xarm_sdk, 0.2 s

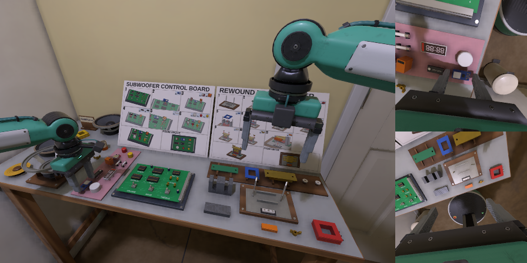R 502 9 246, 0 0 -100, 0 -100 0, 110. L 401 553 34, 1 0 -100, -98 -18 -1, 51. Base. Camera 138 37 479, 80 33 -50, 38 -92 0
right.set_servo_cartesian([501.5, 8.6, 245.7, 179.9, 0.2, -0.1])
right.set_gripper_position(850)
left.set_servo_cartesian([400.6, 553.0, 33.5, -179.4, -0.2, -79.8])
left.set_gripper_position(395)
base.move(0.0, 0.0, 0.0)

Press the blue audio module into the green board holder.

right.set_servo_cartesian([501.3, 8.4, 245.8, 179.9, 0.1, -0.1])
left.set_servo_cartesian([399.7, 553.0, 26.2, -179.5, -0.2, -79.8])
base.move(0.1, 0.0, 0.0)
